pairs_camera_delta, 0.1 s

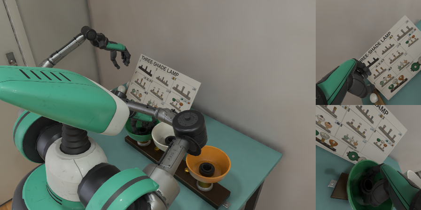R -66 109 1125, 1 82 57, 87 -29 40, 47, tips 9 16 124, 25 77 125, 7 80 125, -10 43 56, -22 42 51. L -172 -195 1251, 14 77 63, -85 41 -31, 27, tips 15 -25 125, 21 -68 125, 4 -67 125, -13 -68 122, -27 -71 109. Base. Camera 823, -1 -82 -57

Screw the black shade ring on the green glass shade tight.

R: position x=+1 y=+2 z=-2 rotation rx=+0.2 ry=+18.4 rz=+12.1 grip=-16 thumb thumb_x=+10 thumb_y=+20 thumb_z=-3 index index_x=-3 index_y=-10 index_z=-2 middle middle_x=-2 middle_y=-12 middle_z=-3 ring ring_x=+0 ring_y=+0 ring_z=+0 little little_x=+1 little_y=-1 little_z=+1 | L: position x=+0 y=-1 z=-1 rotation rx=+0.1 ry=+0.0 rz=+0.0 grip=-1 thumb thumb_x=+0 thumb_y=+0 thumb_z=+0 index index_x=+0 index_y=-1 index_z=+0 middle middle_x=+0 middle_y=+0 middle_z=+0 ring ring_x=+0 ring_y=-1 ring_z=+0 little little_x=+0 little_y=+0 little_z=+0 | base forward=+0 left=+0 turn_left=+0.0
